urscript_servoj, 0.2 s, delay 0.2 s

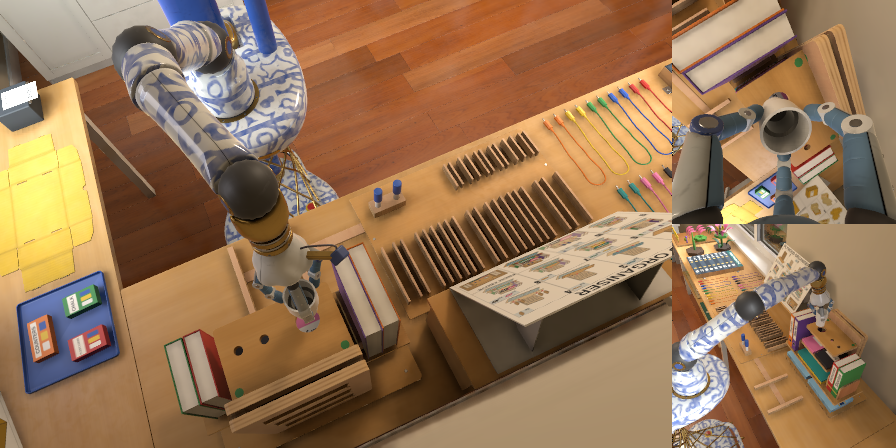R joints 27 45 54 60 139 -73 -102, 691 -14 410, 30 0 -95, 48 -86 16, 52, tips 0 -34 146, 29 17 146, -29 17 146. Torso joints 581. Base. Camera 928 16 1129, -42 9 -90, 39 92 -9
servoj([0.4749, 0.7882, 0.9424, 1.0484, 2.4326, -1.2696, -1.7874])
rq_move(162)
set_thumb([0.000, -0.034, 0.146])
set_index([0.029, 0.017, 0.146])
set_middle([-0.029, 0.017, 0.146])
set_torso([0.581])
set_base([0.000, 0.000, 0.0000])

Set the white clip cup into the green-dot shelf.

servoj([0.4411, 0.8422, 0.9239, 0.9768, 2.4039, -1.2681, -1.8086])
rq_move(189)
set_thumb([0.000, -0.023, 0.143])
set_index([0.017, 0.009, 0.142])
set_middle([-0.017, 0.009, 0.141])
set_base([0.000, 0.000, 0.0001])
